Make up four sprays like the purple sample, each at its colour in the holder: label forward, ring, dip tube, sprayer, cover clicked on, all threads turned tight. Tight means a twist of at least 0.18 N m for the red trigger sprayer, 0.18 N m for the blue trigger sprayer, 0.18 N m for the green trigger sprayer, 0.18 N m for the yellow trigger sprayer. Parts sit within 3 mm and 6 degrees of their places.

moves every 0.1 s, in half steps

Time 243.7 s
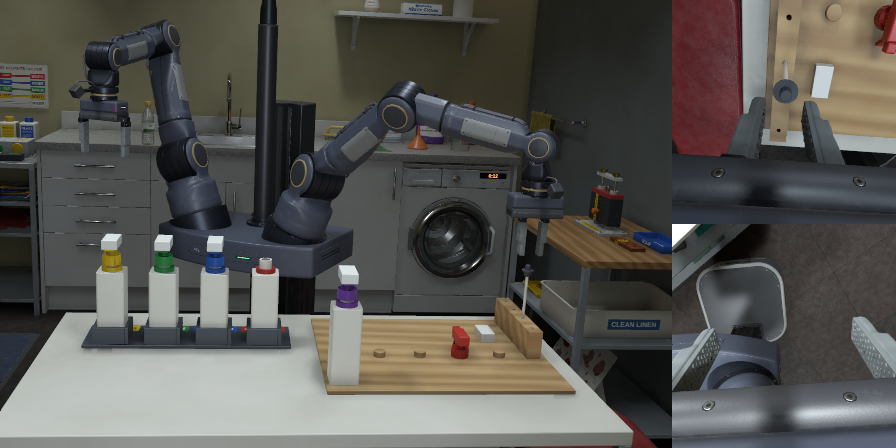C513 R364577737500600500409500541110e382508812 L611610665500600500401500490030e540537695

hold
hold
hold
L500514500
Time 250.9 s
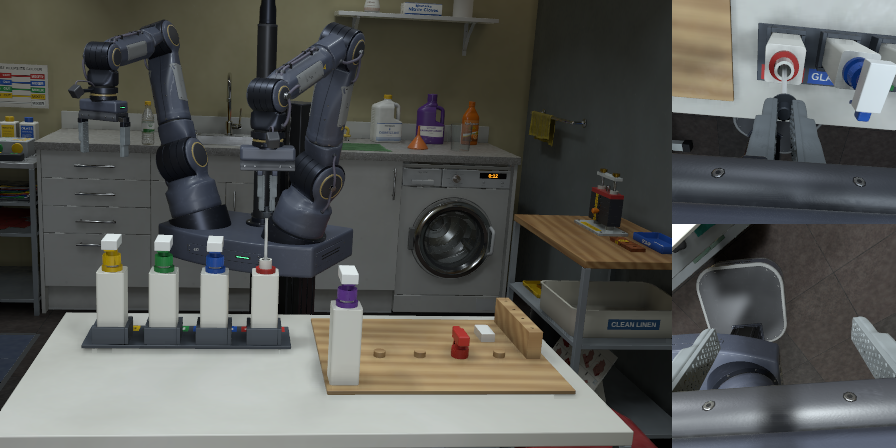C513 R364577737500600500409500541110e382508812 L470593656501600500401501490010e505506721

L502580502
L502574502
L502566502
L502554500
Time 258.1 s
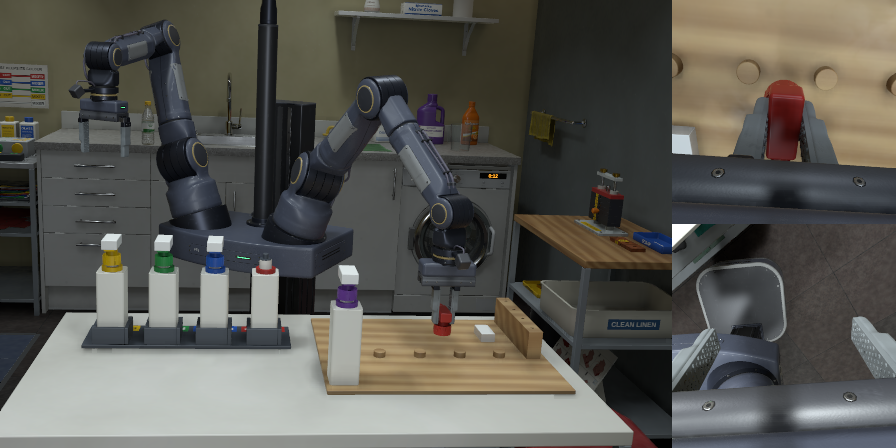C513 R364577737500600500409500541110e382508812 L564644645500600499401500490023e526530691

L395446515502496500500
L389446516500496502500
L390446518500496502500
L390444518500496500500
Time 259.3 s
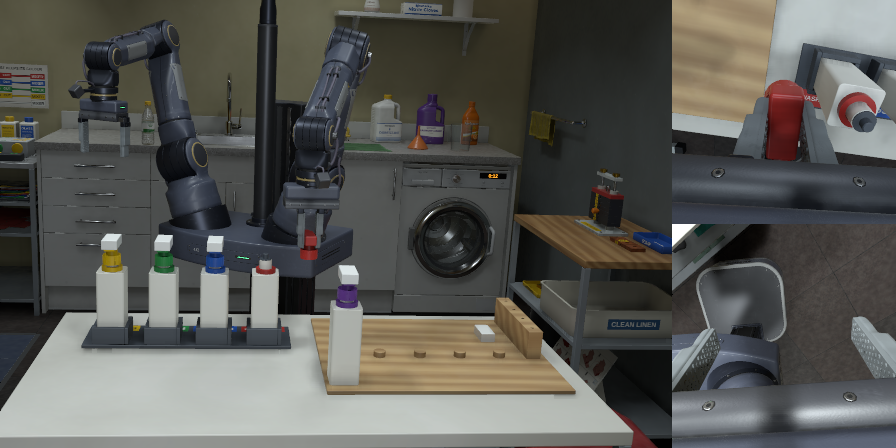C513 R364577737500600500409500541110e382508812 L489607654500600499402500481023e508507719

L408468512
L425486509
L446502505
L463512503
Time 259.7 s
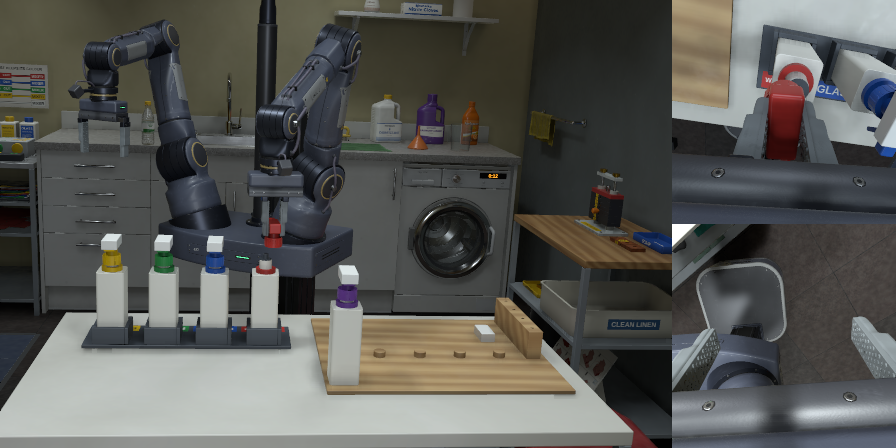C513 R364577737500600500409500541110e382508812 L472604656500600500402500481023e503507717

L479512502
hold
hold
hold
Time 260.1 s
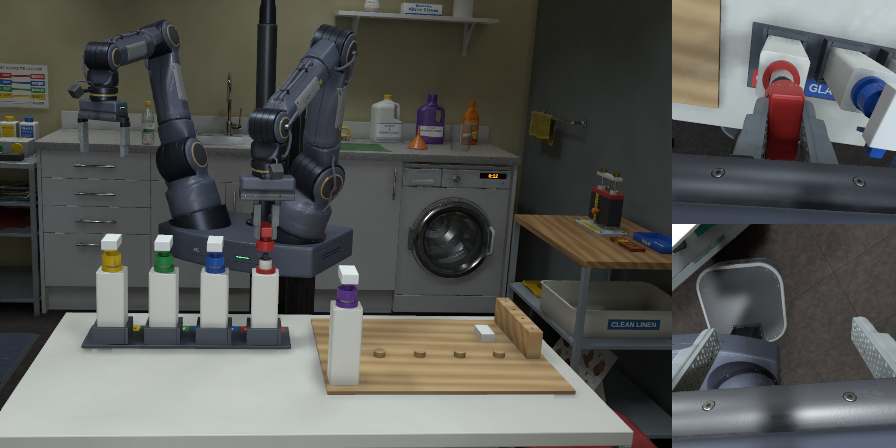C513 R364577737500600500409500541110e382508812 L469606656499600500402499481023e501507716

hold
L502500500
hold
hold
L502498500
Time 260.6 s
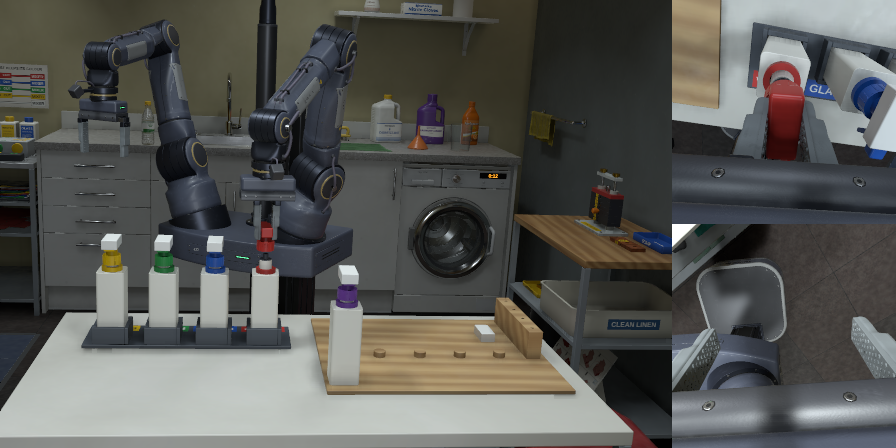C513 R364577737500600500409500541110e382508812 L470606656499600500402499481023e501507716

hold
hold
L502500502
L504504503500498500500
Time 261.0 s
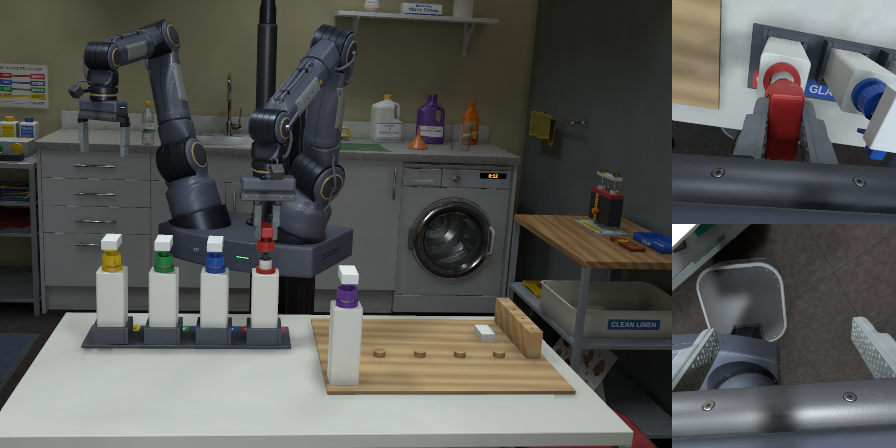C513 R364577737500600500409500541110e382508812 L470606655499600500402499481023e501507716

L504508503
L502510502
L502510502
L502510502
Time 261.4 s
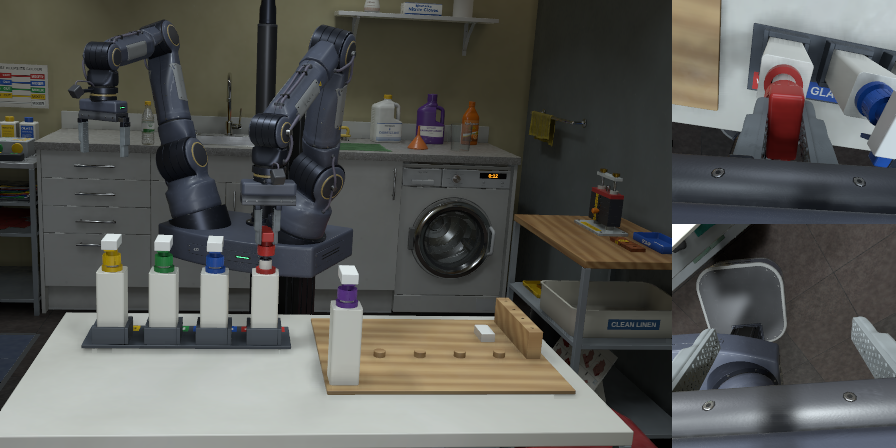C513 R364577737500600500409500541110e382508812 L470608655500600500402499480023e500507715

L502510502
L502510502
L502508502
L502510502
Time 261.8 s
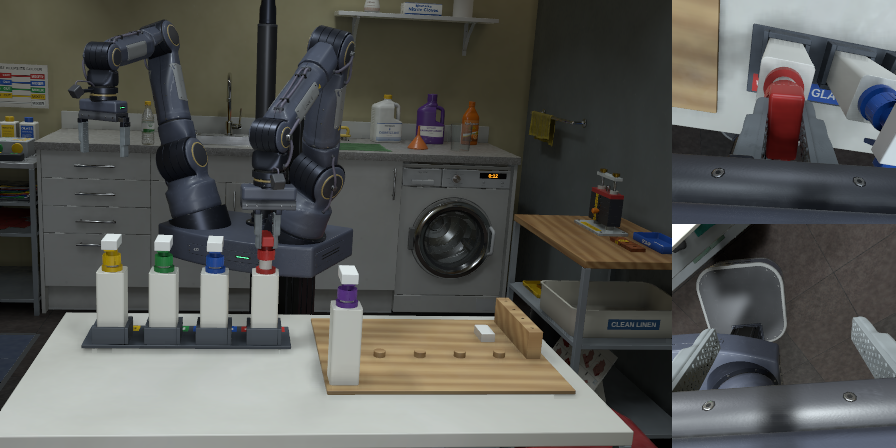C513 R364577737500600500409500541110e382508812 L470611655499600500402499481023e499508714

L502510502
L500510502
L500508502
L502504502
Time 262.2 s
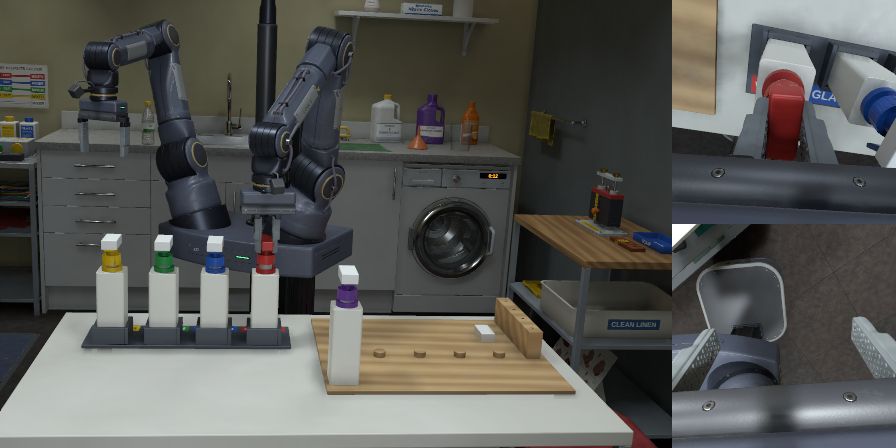C513 R364577737500600500409500541110e382508812 L470613655499600500402499481023e498508713

hold
hold
L502502502498500500517
hold
hold
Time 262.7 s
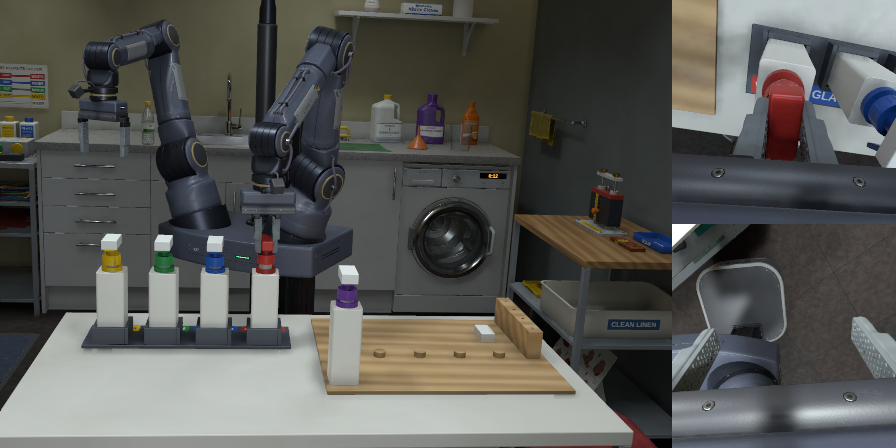C513 R364577737500600500409500541110e382508812 L470613656500600500402500481027e498508713

hold
hold
L502496502500500500500
L500496508500490500540
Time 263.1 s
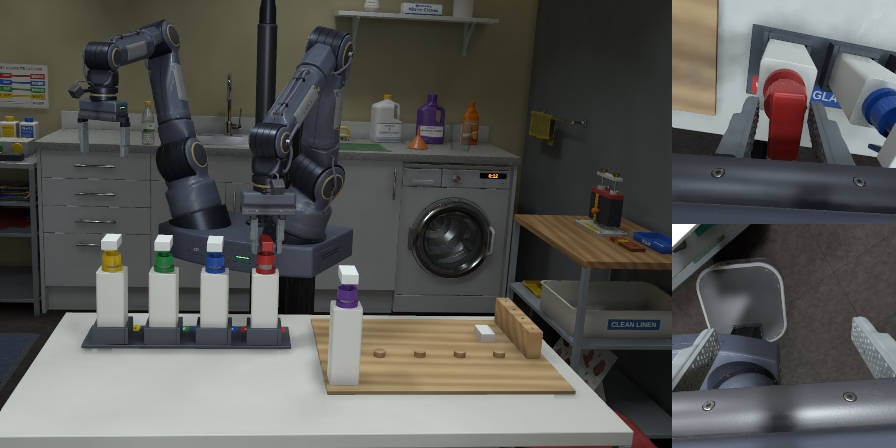C513 R364577737500600500409500541110e382508812 L470613656500600500402500480047e498508713

L496496532500450500540
L492494558500412500532
L492494570500396500500
L498498569500392500500
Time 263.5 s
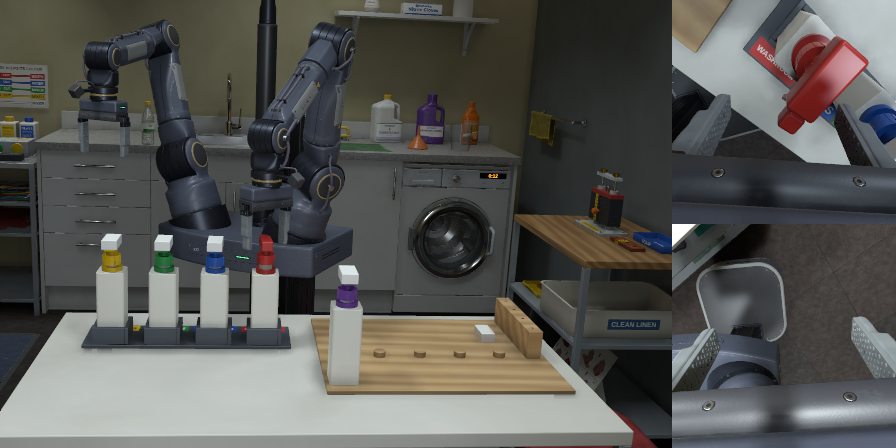C513 R364577737500600500409500541110e382508813 L469612668500600499434500425086e500506720

L510500563500392500500
L520500553500394502500
L521500525502400502500
L521498496502412500500
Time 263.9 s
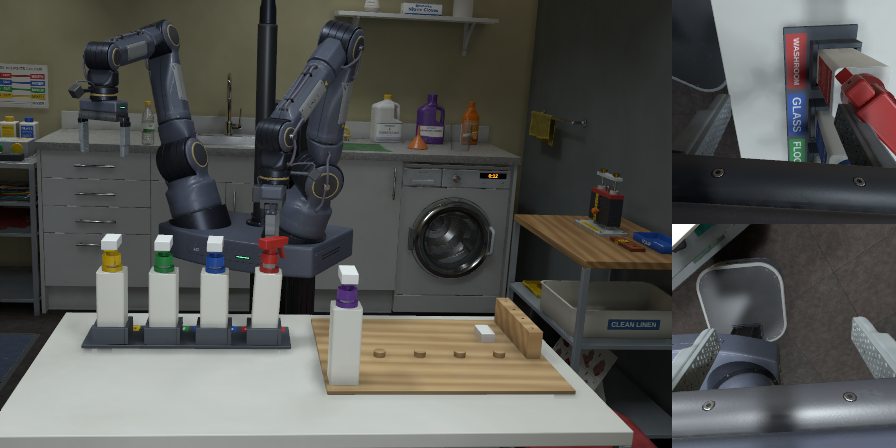C513 R364577737500600500409500541110e382508812 L472613676499600500505500400086e505504727

L526498471500450498500
L529500457500484500500
L517500448
L499498447
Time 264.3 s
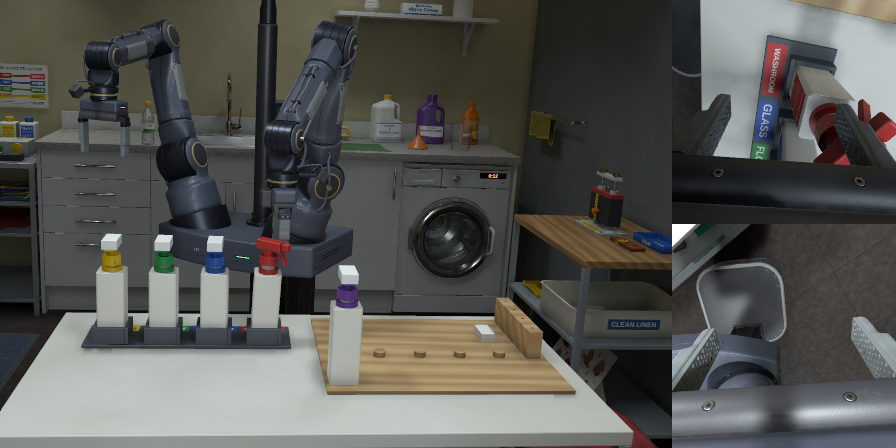C513 R364577737500600500409500541110e382508812 L477613666500600501520501402086e501505723

L476498450
L461498459
L451498478
L446498495
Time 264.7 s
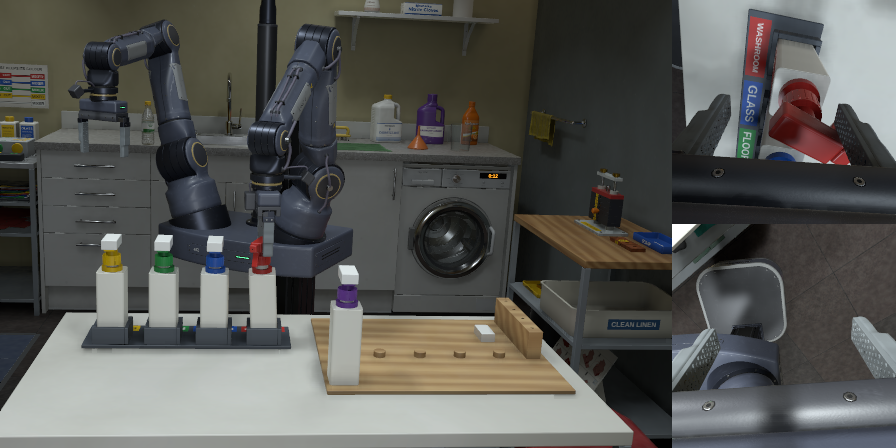C513 R364577737500600500409500541110e382508812 L469613659500600500520500402086e492507717

L447498518
L454498534
L468498547
L485498554
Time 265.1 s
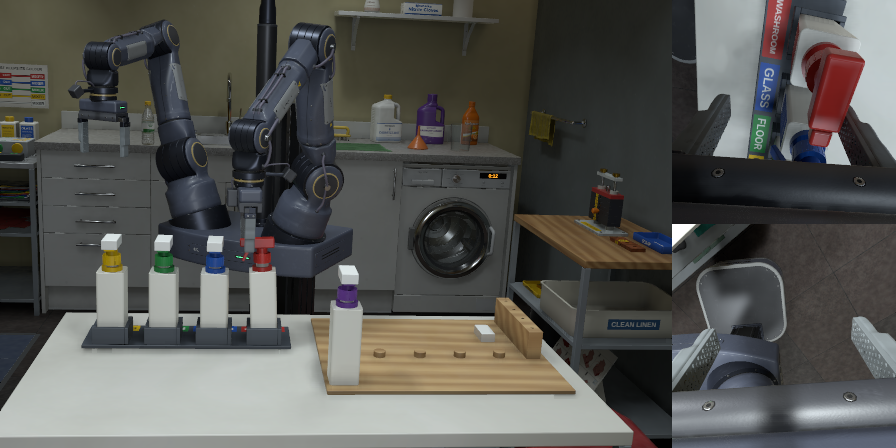C513 R364577737500600500409500541110e382508813 L459612666500600500519500402087e489506719

L506500558
L526500554
L541498541
L552498525
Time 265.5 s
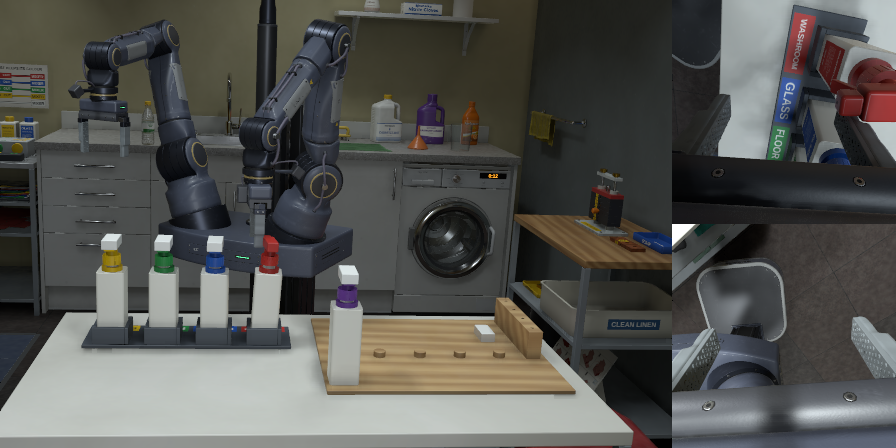C513 R364577737500600500409500541110e382508813 L465612676500600500519500402086e497504726

L556500505
L557500489
L547500469
L534498456
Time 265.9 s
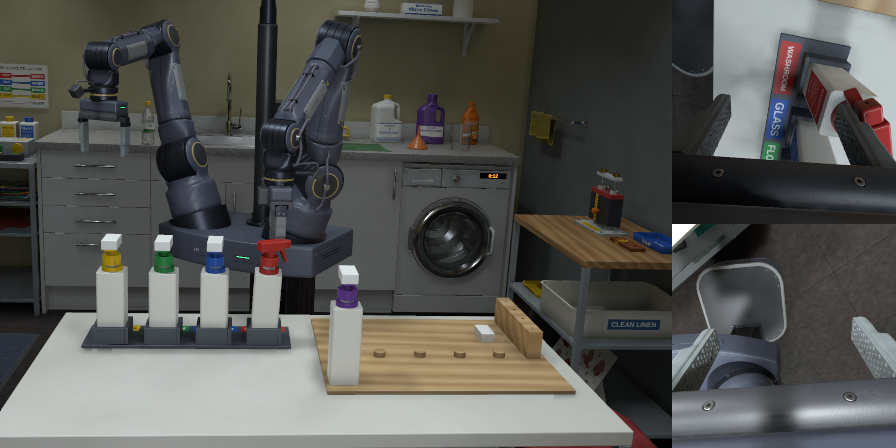C513 R364577737500600500409500541110e382508812 L474613673499600500519500402086e503504726

L515498448
L495498444
L474498450
L461498459
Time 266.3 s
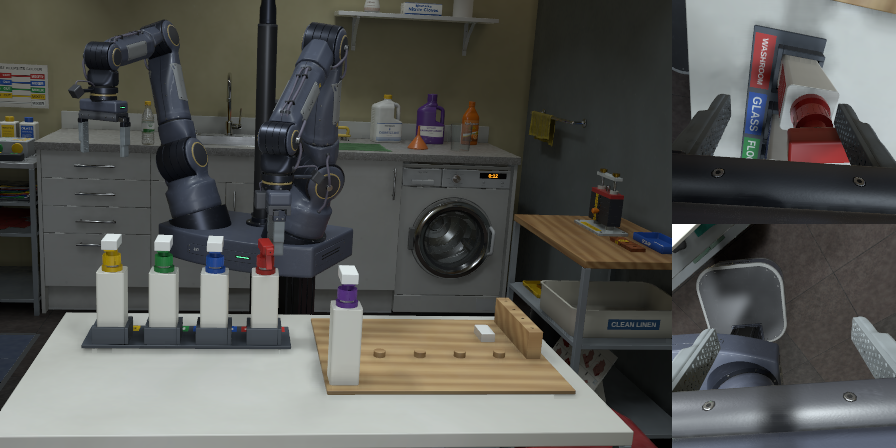C513 R364577737500600500409500541110e382508812 L473613661500600500520500402086e496506720

L451498478
L445498497
L445498517
L462498525498500500474
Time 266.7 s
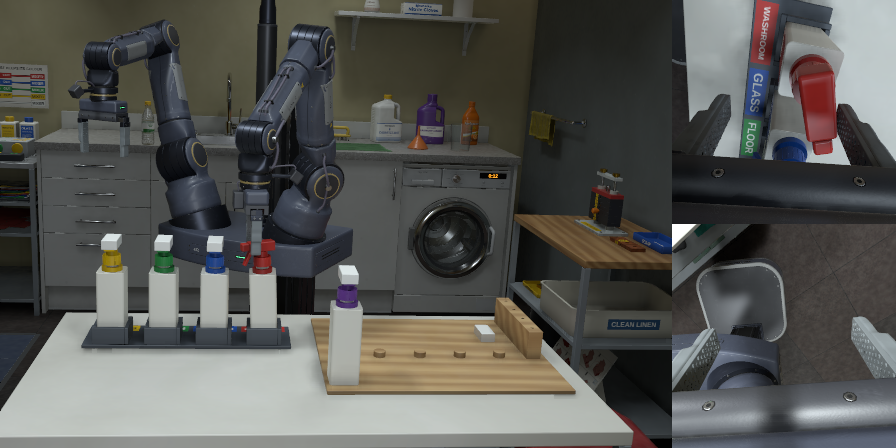C513 R364577737500600500409500541110e382508812 L462613661500600500520500402086e488507717

L503498505
L537498479500500500460
L549500469
L540500475
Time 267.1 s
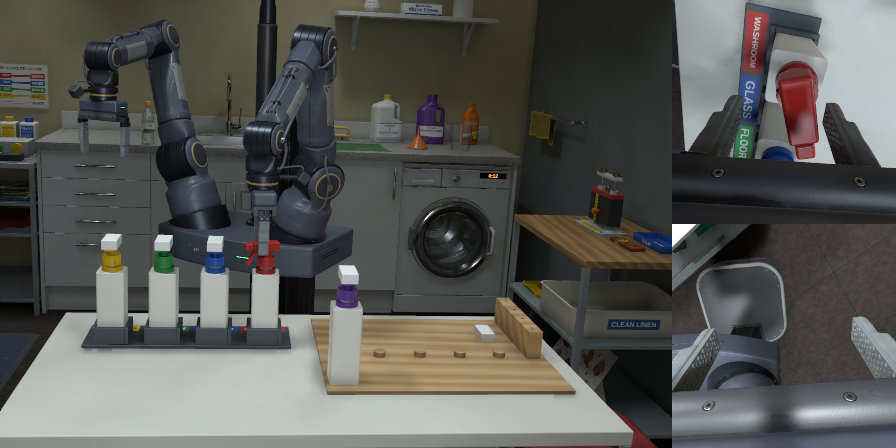C513 R364577737500600500409500541110e382508812 L468613657500600500520500402059e489507716

L523498488
hold
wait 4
L502500502500500500460
L502500502500500500460
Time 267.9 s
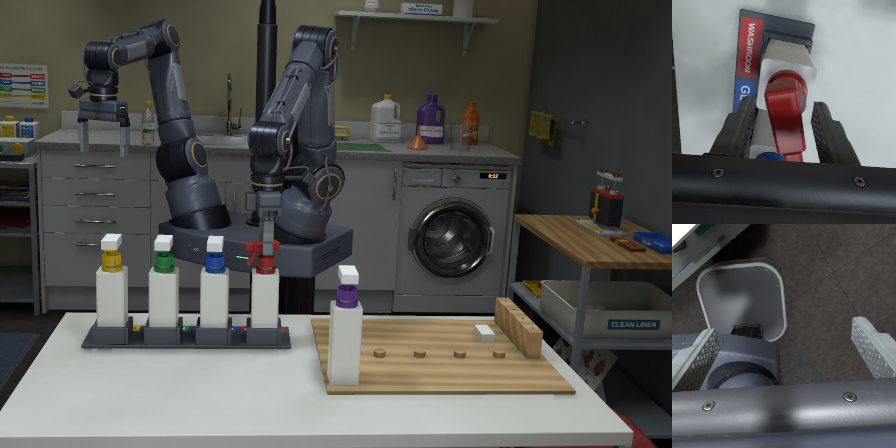C513 R364577737500600500409500541110e382508812 L470613656500600500520500402046e490507716

L502498502500500500460
hold
hold
L500500502500500502469
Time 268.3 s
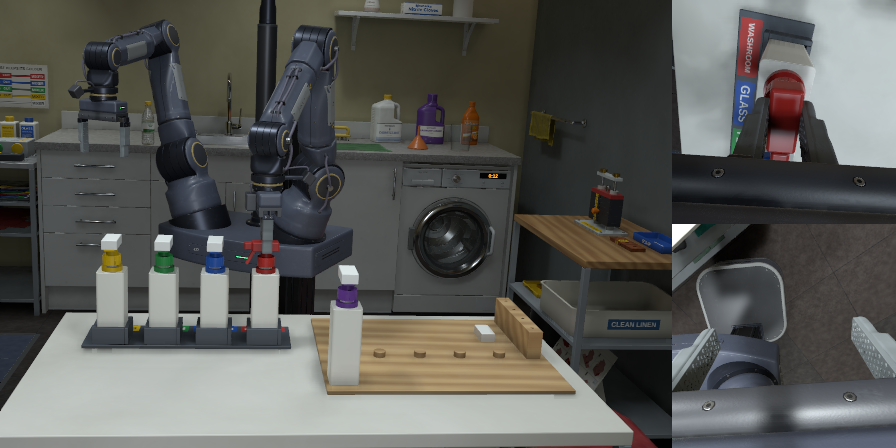C513 R364577737500600500409500541110e382508812 L470612656500600500520500402023e490507716

hold
hold
L500500502500510500500
L500500502500546500500
